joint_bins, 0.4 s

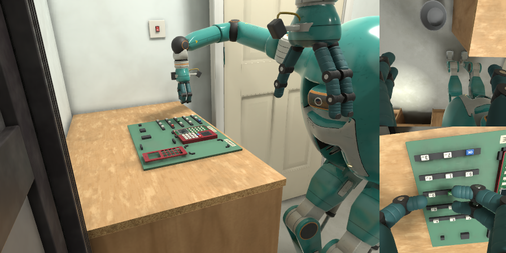R joints 116 106 -96 105 -75 79 113, 448 -447 89, 0 3 -100, 3 100 3, 30, tips 0 -28 129, 12 19 131, -12 19 131. L joints 137 84 -81 117 -61 97 -26, 414 217 243, 0 0 -100, 0 -100 0, 126, tips 0 75 145, 12 -74 147, -12 -74 147. Torso joints 385. Base. Camera 735 570 354, -27 -90 -33, -95 31 -5

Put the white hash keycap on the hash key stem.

118 129 123 119 132 115 123 40 128 132 128 128 126 128 128 126 128 128 128 128 128 128 128 128 255 128 128 128 128 128 128 128 128 128 128 128 128 128
